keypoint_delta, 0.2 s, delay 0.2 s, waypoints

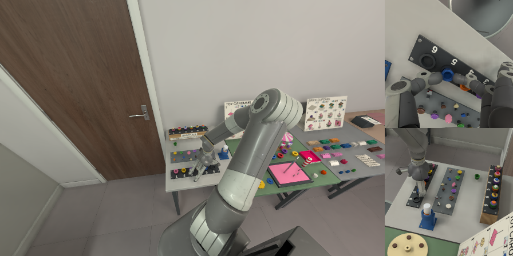R 92 796 496, 0 100 0, -78 0 -62, 20, tips 0 -25 158, 30 116 164, 0 18 160, -30 117 164. Camera 826, 0 66 75, 100 0 0

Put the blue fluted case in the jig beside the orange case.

R501502500501500503495500497t500498500i500501500m500502500r500501500
